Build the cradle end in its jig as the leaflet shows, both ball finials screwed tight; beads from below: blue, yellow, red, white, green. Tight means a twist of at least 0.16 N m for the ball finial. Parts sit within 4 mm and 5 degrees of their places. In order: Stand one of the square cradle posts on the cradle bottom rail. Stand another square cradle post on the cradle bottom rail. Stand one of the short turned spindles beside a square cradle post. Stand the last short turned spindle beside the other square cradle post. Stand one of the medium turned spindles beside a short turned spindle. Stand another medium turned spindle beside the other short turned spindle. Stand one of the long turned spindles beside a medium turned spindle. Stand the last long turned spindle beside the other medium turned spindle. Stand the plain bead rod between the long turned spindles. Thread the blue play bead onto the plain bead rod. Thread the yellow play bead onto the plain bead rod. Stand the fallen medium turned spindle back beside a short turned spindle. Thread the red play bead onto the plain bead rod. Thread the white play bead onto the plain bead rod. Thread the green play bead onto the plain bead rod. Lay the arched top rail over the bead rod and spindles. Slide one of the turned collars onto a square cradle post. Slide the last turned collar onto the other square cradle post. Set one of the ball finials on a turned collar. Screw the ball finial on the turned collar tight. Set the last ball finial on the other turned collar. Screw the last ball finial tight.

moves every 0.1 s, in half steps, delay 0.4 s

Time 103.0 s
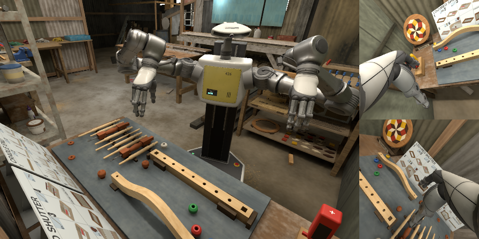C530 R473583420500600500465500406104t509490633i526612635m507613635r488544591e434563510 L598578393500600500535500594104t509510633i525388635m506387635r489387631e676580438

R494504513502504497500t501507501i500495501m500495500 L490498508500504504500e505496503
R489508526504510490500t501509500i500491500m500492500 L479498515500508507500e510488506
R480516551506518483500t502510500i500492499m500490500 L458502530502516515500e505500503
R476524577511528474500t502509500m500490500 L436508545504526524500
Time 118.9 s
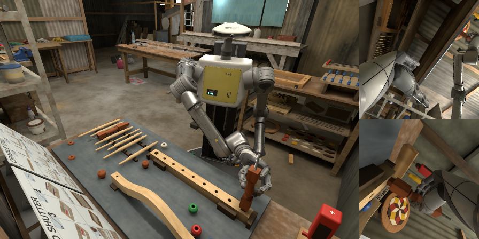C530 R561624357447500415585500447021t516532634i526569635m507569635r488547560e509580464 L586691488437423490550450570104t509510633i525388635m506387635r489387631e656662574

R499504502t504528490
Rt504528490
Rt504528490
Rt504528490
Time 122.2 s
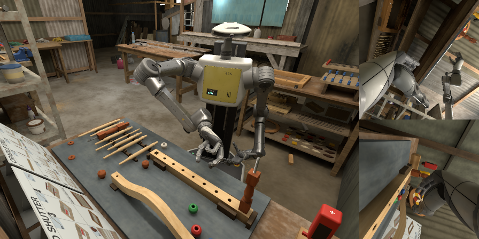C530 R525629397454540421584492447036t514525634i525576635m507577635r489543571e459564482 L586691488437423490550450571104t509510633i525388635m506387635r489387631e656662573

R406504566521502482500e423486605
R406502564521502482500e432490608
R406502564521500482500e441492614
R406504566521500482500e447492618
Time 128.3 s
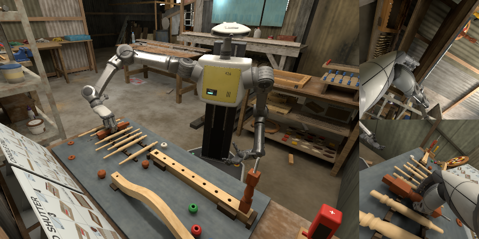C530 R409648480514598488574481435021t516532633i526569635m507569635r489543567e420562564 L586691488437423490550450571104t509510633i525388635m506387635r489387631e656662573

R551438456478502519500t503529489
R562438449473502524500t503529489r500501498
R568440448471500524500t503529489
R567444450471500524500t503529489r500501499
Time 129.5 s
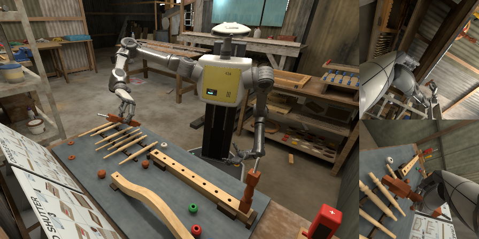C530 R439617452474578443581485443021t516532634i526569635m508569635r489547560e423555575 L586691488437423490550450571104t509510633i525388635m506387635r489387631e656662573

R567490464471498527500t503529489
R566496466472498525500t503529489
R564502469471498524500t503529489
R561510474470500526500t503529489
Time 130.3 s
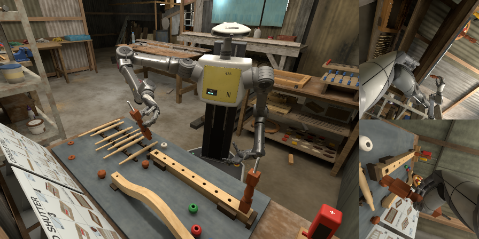C530 R465612435453532418586494449021t516532634i526569635m508569635r489547560e419567554 L586691488437423490550450571104t509510633i525388635m506387635r489387631e656662573

R534518491483500515500t503529489
R521512497489500510500t503529489
R512504500t503529489
Rt503529489
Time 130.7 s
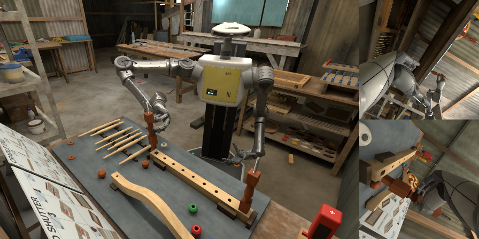C530 R476617431449506414586499449021t516532634i526569635m508569635r489547560e420580539 L586691488437423490550450571104t509510633i525388635m506387635r489387631e656662573

Rt503529489
Rt503529489
Rt503529489
Rt503529489
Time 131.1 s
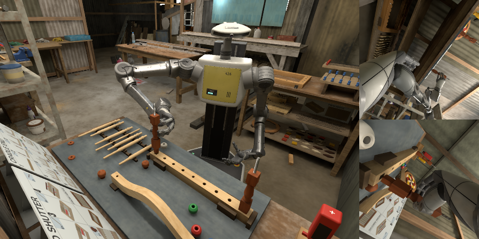C530 R479618430449500414586500449021t516532634i526569635m508569635r489547560e421584536 L586691488437423490550450571104t509510633i525388635m506387635r489387631e656662573

Rt503529489
Rt503529489
Rt503529489
R502500501500498500500t503529489
R500502500500496500500t504529489
R500504500t504529489
R500506500500498500500t504529489
R502506501t504529489
R502506501t504529489
R502508501t504529489
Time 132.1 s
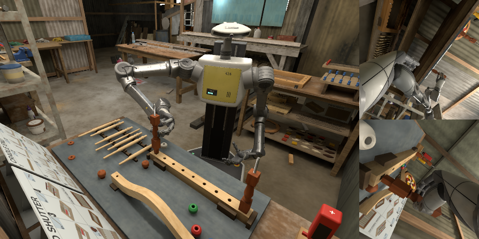C530 R479619430451500413587500451021t516532634i526569635m508569635r489547560e421584537 L586691488437423490550450571104t509510633i525388635m506387635r489387631e656662573

R502510501t504529489
R502510501t504529489
R502508501t504529489
R502508501t504529489
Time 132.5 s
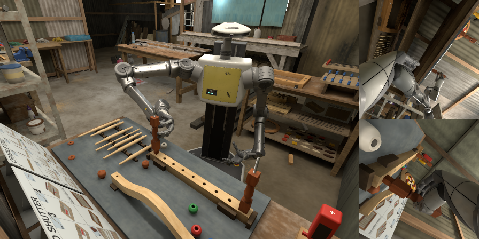C530 R479621430451500413587500451021t516532634i526569635m508569635r489547560e421585537 L586691488437423490550450571104t509510633i525388635m506387635r489387631e656662573

R503508502t504529489
R503508502t504529489
R502508501t504529489
R502508501t504529489
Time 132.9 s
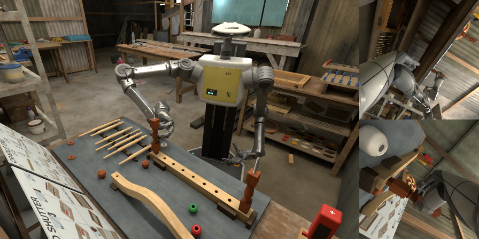C530 R479623430451500413587500451021t516532634i526569635m508569635r489547560e421587536 L586691488437423490550450571104t509510633i525388635m506387635r489387631e656662573

R502506501t504529489
Rt504529489
R502500501t504529489
Rt504529489
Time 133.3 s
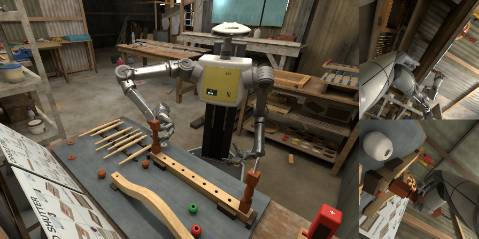C530 R479626430451500413587500451021t516532634i526569635m508569635r489547560e421589536 L586691488437423490550450571104t509510633i525388635m506387635r489387631e656662573

Rt504529489
Rt503522493i498489497m499488496
Rt501508498i499496499m499496499
Rt500499500i500501500m500501500
hold
Ri500501500
Rt500500499i500501500m500501500
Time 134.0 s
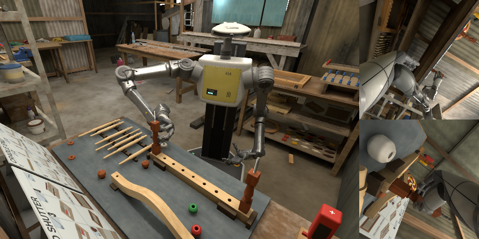C530 R479626430451500413587500451021t515532634i526569635m508569635r489547560e421589536 L586691488437423490550450571104t509510633i525388635m506387635r489387631e656662573

Rt500498500i500503500m500503500
Rt499494500i500506500m500508500r500499503
Ri500506500r500497506
Rm499504500r500497507
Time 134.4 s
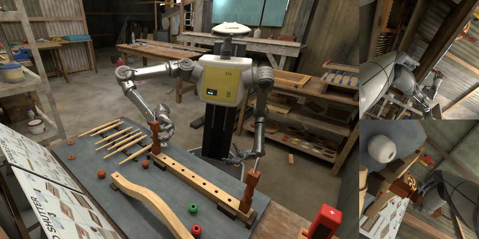C530 R479627430451500413587500451026t515529634i526571635m508571635r489547560e421589536 L586691488437423490550450571104t509510633i525388635m506387635r489387631e656662573

R502498504r500498507e500492496
R505498510e501496498
R510498518r500500503e501502503
R518498532e496500510
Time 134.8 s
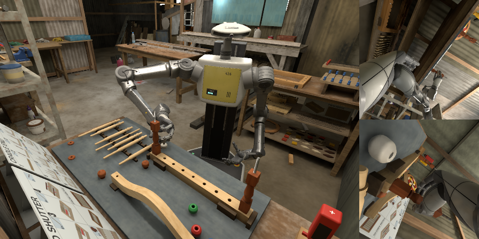C530 R479627430451500413587500451038t514524634i526577635m507578636r489544566e421589536 L586691488437423490550450571104t509510633i525388635m506387635r489387631e656662573

R520498543502500497500r500500501
R512500541508500491500
R500502533516498486500t500501501i500499500m500498500
R486504526522498481500t501504501i500495500m500495500
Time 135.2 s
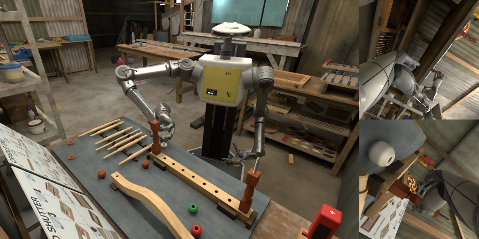C530 R481627434451500413587500451039t514523634i526578635m507578636r489543571e421588537 L586691488437423490550450571104t509510633i525388635m506387635r489387631e656662573

R476506520527498476500m500495500
R473506516528496475500t500502500i500499500m500499500
R473504516528496475500t501510498i499496499m500495498r500500499
R472504515528498475500t500502500i500499500m500499500r500500501
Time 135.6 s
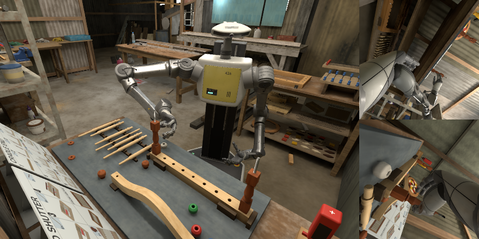C530 R480628441453515413587496452035t514524634i526576635m507576636r489543571e419585544 L586691488437423490550450571104t509510633i525388635m506387635r489387631e656662573

R472504515528498475500t500506498i500497499m500497499r500500499
R472506515528498475500t499497501i500501501m500501501r500500501
R472506515528498475500
R470506514528498475500
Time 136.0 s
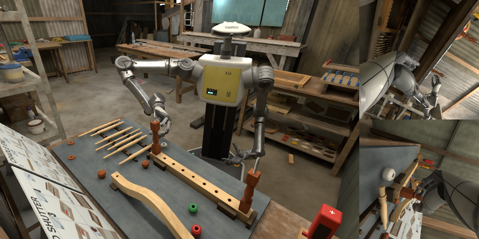C530 R474631445460541418587489452023t516532634i525572635m507571635r489543571e418576555 L586691488437423490550450571104t509510633i525388635m506387635r489387631e656662573

R472508515528498475500t500499500
R470508514528498475500
R468508513528498475500
R461506513528498475500
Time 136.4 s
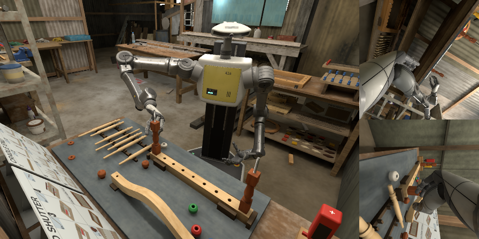C530 R468634448472564429585483451027t515529635i525573636m507572635r489543572e418572563 L586691488437423490550450571104t509510633i525388635m506387635r489387631e656662573

R453504511528498475500e500508512
R443504509528500475500
R435502506528500475500
R427498504528500475500
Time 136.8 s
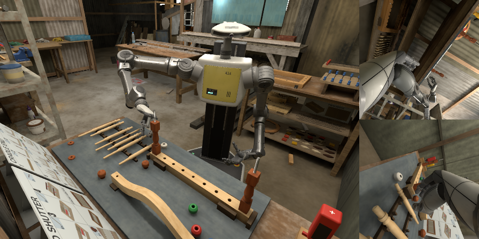C530 R461636452487582444582477448027t515529634i525573636m507572635r489543572e418572568 L586691488437423490550450571104t509510633i525388635m506387635r489387631e656662573

R421500505528500475500
R424500504527502476500
R432498502524502480500
R451498503517500487500
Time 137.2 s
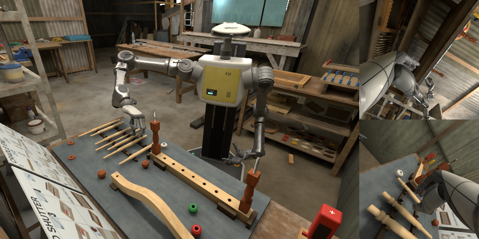C530 R447638454505593463577472443027t515529634i525573636m507572635r489543572e418573567 L586691488437423490550450571104t509510633i525388635m506387635r489387631e656662574

R473500502510500492500
R489498503
R499498502502500501500
hold
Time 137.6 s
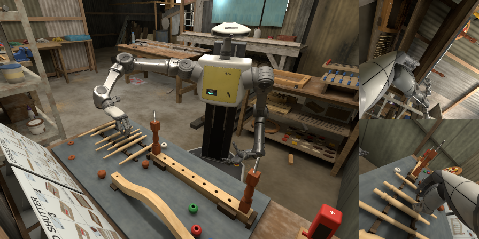C530 R433638456520596479572471438027t515529634i525573636m507572635r489543572e418576560 L586691488437423490550450571104t509510633i525388635m506387635r489387631e656662573

hold
hold
R502506501
R502516501
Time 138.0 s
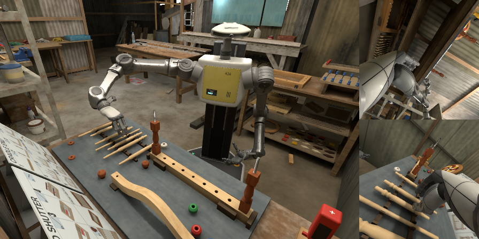C530 R431638456522596481572471437027t515529634i525573636m507572635r489543572e418576559 L586691488437423490550450571104t509510633i525388635m506387635r489387631e656662574

R503530499
R503538499
R502538501
R502532501
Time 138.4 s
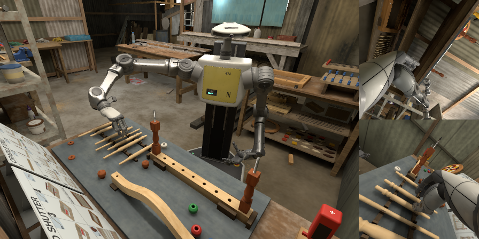C530 R431640456522596481572471437027t515529634i525573636m507572635r489543572e418577559 L586691488437423490550450571104t509510633i525388635m506387635r489387631e656662573

R502524501
R502514501
hold
R503500502
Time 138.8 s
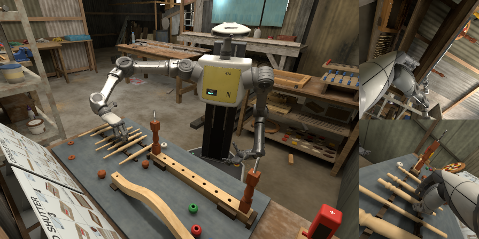C530 R431649456522596481572471437027t515529634i525573636m507572635r489543572e418581557 L586691488437423490550450571104t509510633i525388635m506387635r489387631e656662573

Rt500502500i500497500m500498500
R502498501t501505500i500494500m500495500
Rt501505500i500493500m500495500
Rt501505500i500493500m500495500
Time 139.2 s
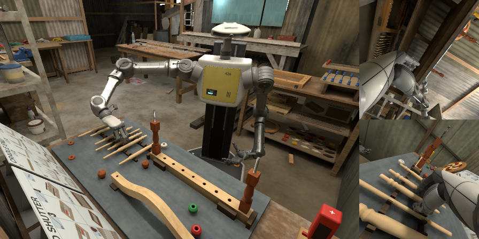C530 R431651456522596481572471437027t515529634i525573636m507572635r489543572e418582557 L586691488437423490550450571104t509510633i525388635m506387635r489387631e656662573

Rt501504500i500493500m500495500
Rt500499500i500498499m500494500
Rt500504499i499496499m500498499r500500499
Rt501512496i499493497m500496497r500500497
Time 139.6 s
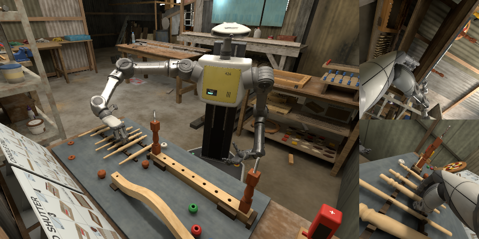C530 R431651456522596481572471437017t516534634i526566636m507567636r489543572e418582557 L586691488437423490550450571104t509510633i525388635m506387635r489387631e656662573

Rt502519494i499490497m500494496
Rt502518494m500493496r500500497
R502496501t501517495r500500497
R502488501t501516495i498489496r500500497
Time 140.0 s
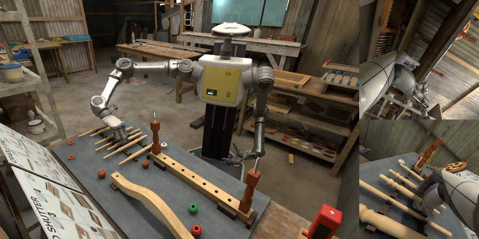C530 R431651456522596481572471437014t516534634i526564636m507565636r489543570e418582557 L586691488437423490550450571104t509510633i525388635m506387635r489387631e656662574

R503480502t501516495r500500497
R504466500t502516495r500501497
R508450498496500502500t502517494r500501497
R520438491489498507500t502517495i497490497r500501497
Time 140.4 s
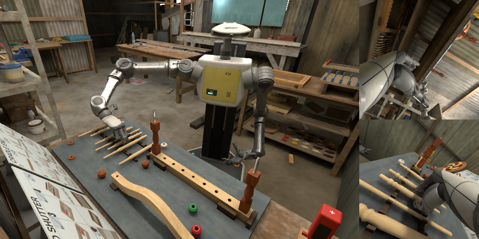C530 R431650456522596481572471437013t516535634i527564636m507565635r489543566e418582557 L586691488437423490550450571104t509510633i525388635m506387635r489387631e656662574

R536430485483496513500t502517495
R549424479476496516500t502517495r500501498
R557422477471494517500t502517494i498490496
R563422478467494519500t502517494r500502499
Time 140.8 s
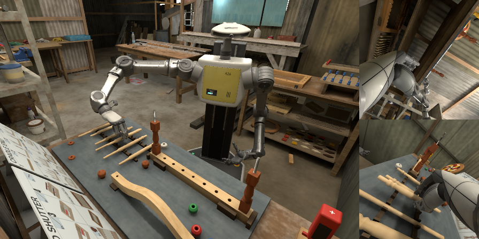C530 R433641455519595477573470438013t516535634i526564636m507565635r489545563e418577560 L586691488437423490550450571104t509510633i525388635m506387635r489387631e656662573

R564424481468494520500t502517494
R564424484468494520500t502517495
R566426485467494519500t502517495
R568428486467494519500t502517495
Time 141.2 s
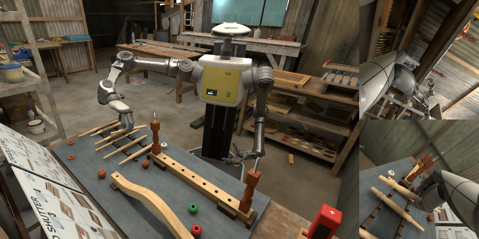C530 R444624449507590458579469448013t516535634i526564636m507565635r489546561e418571564 L586691488437423490550450571104t509510633i525388635m506387635r489387631e656662573

R567430488468492520500t502517495
R568432489468492520500t502517495
R571434492468494520500t502517495
R571438495468494520500t502517495m499493498
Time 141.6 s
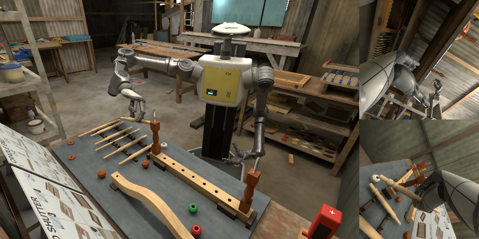C530 R457608444496578437586471458013t516535634i526564636m507565635r489547560e419567567 L586691488437423490550450571104t509510633i525388635m506387635r489387631e656662573

R571438495467494519500t502517495
R571442495468492518500t502517495
R573446496469492519500t502517495
R571454492472494518500t502517494
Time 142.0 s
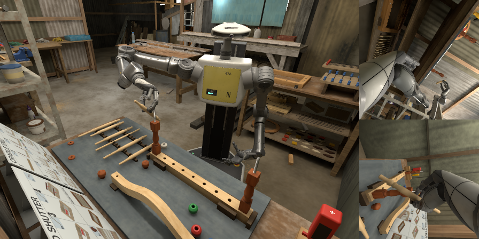C530 R472593441488560421592477469013t516535634i526564636m507565635r489547560e420563566 L586691488437423490550450571104t509510633i525388635m506387635r489387631e656662573

R568460489475496517500t502517494e522426457
R569474477476498516500t502517495e524432439
R568488463479500515500t502517495
R569500446483502513500t502517495
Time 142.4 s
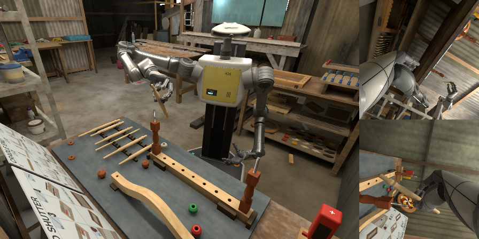C530 R486581439485537408596484478013t516535634i526564636m507565635r489547560e422553560 L586691488437423490550450571104t509510633i525388635m506387635r489387631e656662573

R569510435486504510500t502517495
R571518429487504509500t502517495e552472375
R572520427487504509500t502517495
R571520424487506509500t502517494
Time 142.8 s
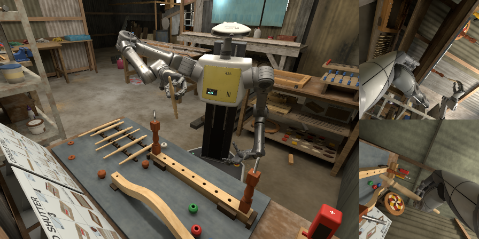C530 R501577431482521404598491480013t516535634i526564636m507565635r489547560e428540542 L586691488437423490550450571104t509510633i525388635m506387635r489387631e656662573

R572520422489506507500t502517494e570502384
R571524424490504508500t502517495e574510393
R570530426490502508500t502517495e573522402
R567540431492500505500t502517495e568538410
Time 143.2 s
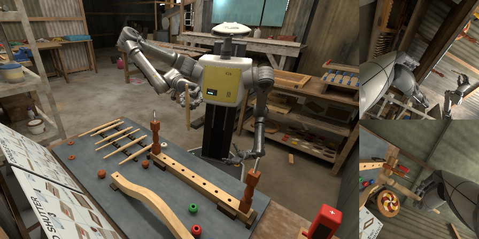C530 R516581414478510403597496477013t516535634i526564636m507565635r489547560e441536515 L586691488437423490550450571104t509510633i525388635m506387635r489387631e656662573

R564548436493498503500t502517495e562550421
R562560439496496500500t502517495e555562428
R558570445498494499500t502517495e550572435
R557574446500492500500t502517494e548576443
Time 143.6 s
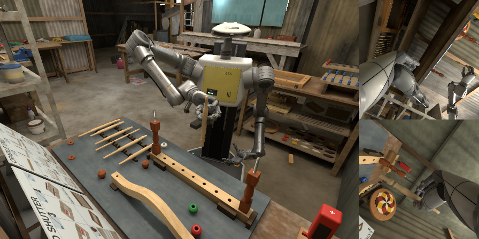C530 R530587397475502403597500475013t516535634i526564636m507565635r489547560e457539494 L586691488437423490550450571104t509510633i525388635m506387635r489387631e656662573

R555576447501490498500t502517494e545580450
R543568447501492498500t502517494m499493497e543578458
R530556448501494498500t502517495e536566468
R516536448t501517495
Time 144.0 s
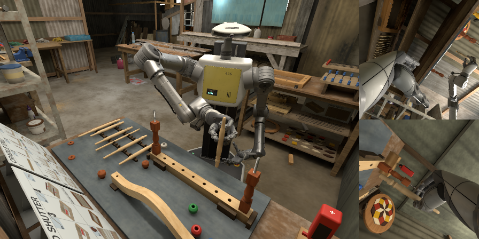C530 R544602384479499402598501479013t516535634i526564636m507565635r489547560e469553479 L586691488437423490550450571104t509510633i525388635m506387635r489387631e656662574

R502520452t501517495
R495512464t501517495
R493506477t501517494m500493497
R496500488t501517494
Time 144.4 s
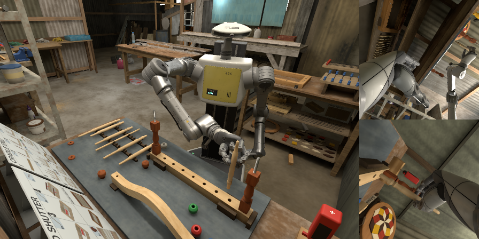C530 R551614372483499401599501483013t516535634i525564636m506565635r489547560e477566472 L586691488437423490550450571104t509510633i525388635m506387635r489387631e656662573

Rt501517494
Rt501517495
Rt501517495
Rt501517495
